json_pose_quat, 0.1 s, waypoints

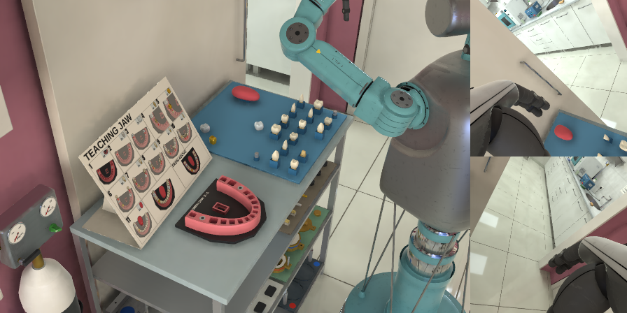R 396 -345 328, 0 0 -100, 100 0 0, 96, tips 15 -12 123, 21 106 124, 4 106 125. L 475 106 429, 0 0 -100, -100 0 0, 96, tips 15 12 123, 23 -106 124, 6 -106 125. Base. Camera -712 1170 1133, 66 -41 -63, -52 -85 1
{"right": {"position": [0.396, -0.345, 0.328], "rotation": [0.000, -0.707, -0.707, -0.002], "gripper": 0.096, "thumb": [0.015, -0.012, 0.123], "index": [0.021, 0.106, 0.124], "middle": [0.004, 0.106, 0.125]}, "left": {"position": [0.475, 0.106, 0.429], "rotation": [0.000, -0.707, 0.707, 0.000], "gripper": 0.096, "thumb": [0.015, 0.012, 0.123], "index": [0.023, -0.106, 0.124], "middle": [0.006, -0.106, 0.125]}, "base": [0.000, 0.000, 0.000]}

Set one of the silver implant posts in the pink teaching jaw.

{"right": {"position": [0.396, -0.343, 0.329], "rotation": [0.000, -0.707, -0.707, 0.000]}, "left": {"position": [0.476, 0.108, 0.429]}, "base": [-0.004, -0.010, -0.031]}
